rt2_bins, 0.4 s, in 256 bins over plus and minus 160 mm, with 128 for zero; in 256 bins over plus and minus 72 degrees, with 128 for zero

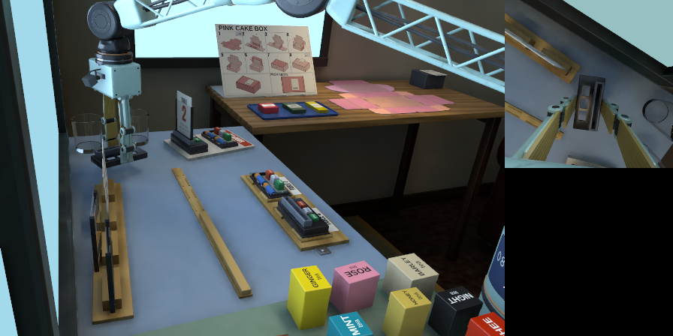R 1049 -371 934, 1 -1 -100, 66 -75 1, 61. Base. Camera 771 754 1402, -7 -91 -41, -100 5 7

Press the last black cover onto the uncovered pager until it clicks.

0 70 139 138 128 127 149 173 128 128 128
